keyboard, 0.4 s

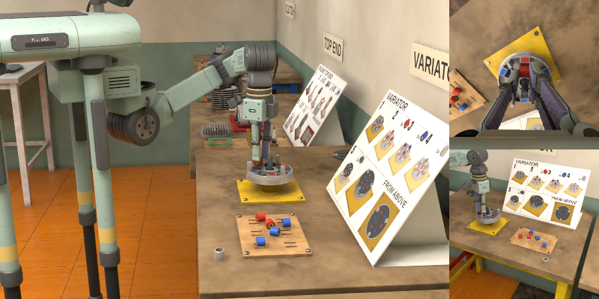R 82 451 1423, 0 100 0, 45 0 89, 17. Base. Camera 555, 0 30 96, 100 1 0

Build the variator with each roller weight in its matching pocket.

> d1 f15 w1 x4
